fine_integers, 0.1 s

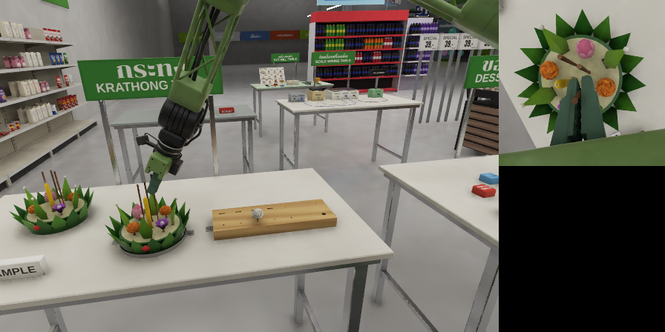R 1006 214 133, 39 26 -88, 55 -84 0, 3. Base. Camera 327 597 490, 60 -71 -36, -77 -63 -3
100581,21395,13291,-28012,-8335,-7000,316,0,0,0

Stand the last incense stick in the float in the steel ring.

100580,21395,12691,-28017,-8329,-7005,0,-9,-2,0
